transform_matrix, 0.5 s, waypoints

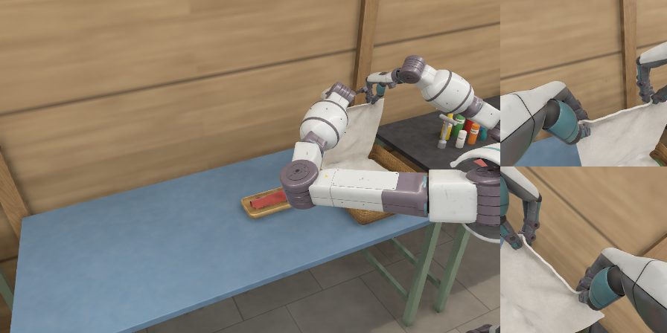R 879 -72 1164, 29 -4 -96, 93 23 28, 0, tips 18 49 153, 31 61 154, 6 63 154. L 866 119 1152, 27 -38 -89, -96 -3 -28, 0, tips 22 -47 153, 30 -66 155, 7 -60 154. Base. Camera -440 1015 1898, 78 -30 -55, -38 -92 -4
right matrix: -0.207 0.934 0.292 0.879 0.973 0.228 -0.039 -0.072 -0.103 0.276 -0.956 1.164; gripper: 0.000; thumb: 0.018 0.049 0.153; index: 0.031 0.061 0.154; middle: 0.006 0.063 0.154
left matrix: -0.075 -0.960 0.271 0.866 -0.926 -0.034 -0.377 0.119 0.371 -0.279 -0.886 1.152; gripper: 0.000; thumb: 0.022 -0.047 0.153; index: 0.030 -0.066 0.155; middle: 0.007 -0.060 0.154
base: 0.000 0.000 0.000

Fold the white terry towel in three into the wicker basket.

right matrix: -0.208 0.935 0.288 0.851 0.972 0.229 -0.042 -0.074 -0.105 0.272 -0.957 1.141; thumb: 0.026 0.082 0.138; index: 0.029 0.040 0.144; middle: 0.007 0.051 0.149
left matrix: -0.075 -0.961 0.267 0.839 -0.926 -0.033 -0.377 0.117 0.371 -0.275 -0.887 1.129; thumb: 0.026 -0.082 0.138; index: 0.029 -0.041 0.144; middle: 0.007 -0.049 0.148
